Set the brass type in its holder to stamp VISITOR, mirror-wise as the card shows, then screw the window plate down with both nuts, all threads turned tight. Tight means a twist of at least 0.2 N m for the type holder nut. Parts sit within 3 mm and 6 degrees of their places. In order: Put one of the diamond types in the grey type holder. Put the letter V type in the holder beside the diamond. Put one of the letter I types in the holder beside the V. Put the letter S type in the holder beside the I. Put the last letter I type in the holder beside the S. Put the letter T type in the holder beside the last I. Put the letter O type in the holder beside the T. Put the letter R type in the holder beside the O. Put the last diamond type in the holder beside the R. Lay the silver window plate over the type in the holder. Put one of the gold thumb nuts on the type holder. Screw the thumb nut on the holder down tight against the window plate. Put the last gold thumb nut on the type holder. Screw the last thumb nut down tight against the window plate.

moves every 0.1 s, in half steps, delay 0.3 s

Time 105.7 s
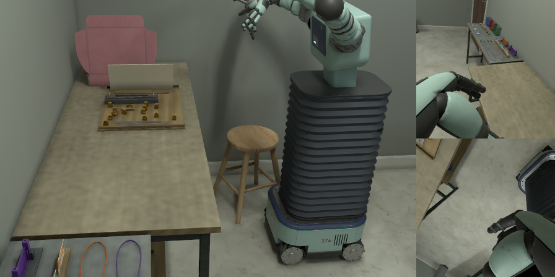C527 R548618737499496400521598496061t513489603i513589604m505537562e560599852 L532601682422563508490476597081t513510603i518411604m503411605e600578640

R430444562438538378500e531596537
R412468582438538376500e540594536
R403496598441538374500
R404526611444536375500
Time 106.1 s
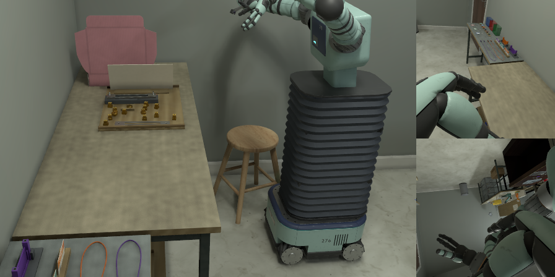C527 R540602743454469417576534445061t513489603i513589604m505537562e563617859 L532601682422563508490476597081t513510603i518411604m503411605e600578640

R415554618448536378500
R433578619451534381500e570566531
R454594616454530384500e573560528
R479602608457528389500e574550526
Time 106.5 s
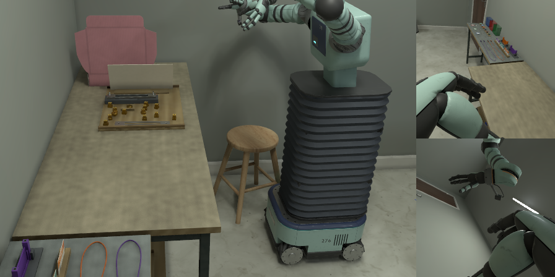C527 R517605766418504443544441432061t513489603i513589604m505537562e573635868 L532601682422563508490476597081t513510603i518411604m503411605e600578640

R503602598461526397500e574540524
R524598589463522405500e577530523
R539588577468518413500e573520520
R551576563470516419500e566512516
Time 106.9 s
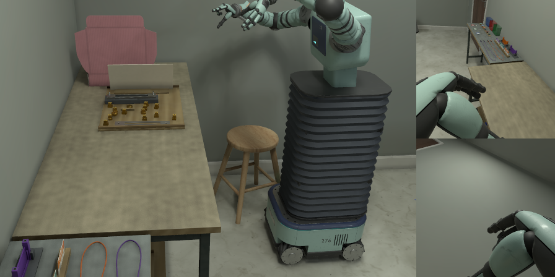C527 R509628791433555450464417457061t513489603i513589604m505537562e590646875 L532601682422563508490476597081t513510603i518411604m503411605e600578640

R558564553474514427500e560504514
R561552543478510434500e555500513
R559538534480508443500e549494511
R555526527484506452500e543490511
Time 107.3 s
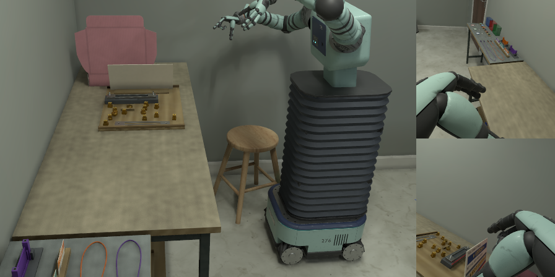C527 R520647807469573439415450482061t513489603i513589604m505537562e606651880 L532601682422563508490476597081t513510603i518411604m503411605e600578640

R548518521486504461500e533492507
R540512515489502470500e526494505
R530506510493502480500e516494502
R521502506495500486500
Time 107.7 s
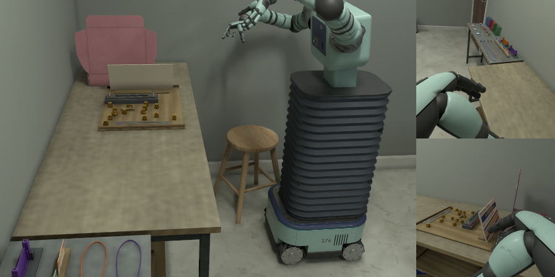C527 R532656814495571430401486493061t513489603i513589604m505537562e618650882 L532601682422563508490476597081t513510603i518411604m503411605e600578640

R512500501498500493500
hold
hold
hold
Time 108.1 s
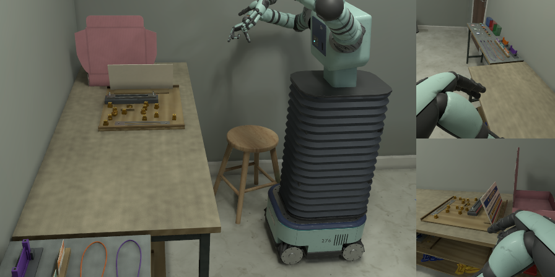C527 R538657817504567426400500494061t513489603i513589604m505537562e623649883 L532601682422563508490476597081t513510603i518411604m503411605e600578640

hold
R502494499
hold
R504494499
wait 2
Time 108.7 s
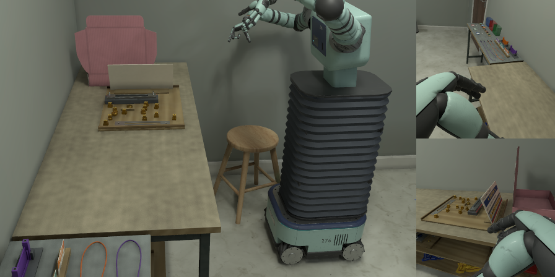C527 R538657817504567426400500494061t513489603i513589604m505537562e623649883 L532601682422563507490476597081t513510603i518411604m503411605e600578640

hold
B502501500
B508503502
B517507504
B526511506
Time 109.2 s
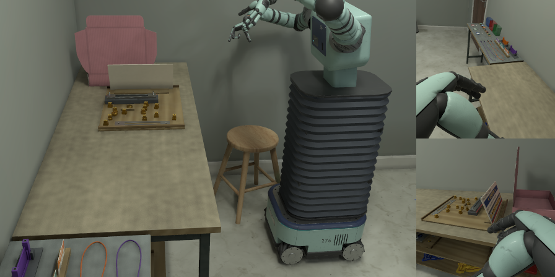C527 R539657817504567426400500494061t513489603i513589604m505537562e623649884 L532601682422563507490476597081t513510603i518411604m503411605e600578640

R492500492 B535515508
B542518510
B548520512
B553522513
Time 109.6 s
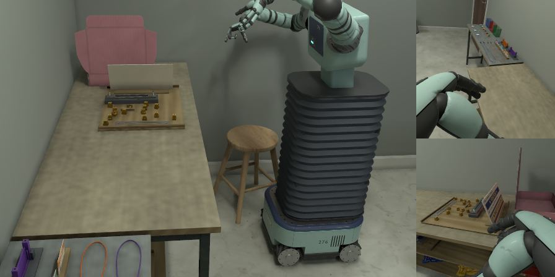C527 R533657812505567426400499493061t513489603i513589604m505537562e615649880 L528600678422562506489476597081t513510603i518411604m503411605e594578635

B557524514
B560525514
B561526514
B561526515
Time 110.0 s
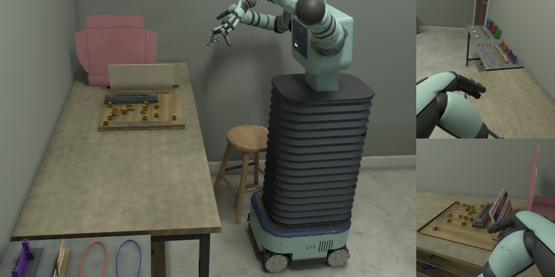C527 R510657796508567426401500490061t513489603i513589604m505537562e591649867 L510601662422563504485476596081t513510603i518411604m503411605e579578622

B560526515
B558525514
B554523513
B549520512
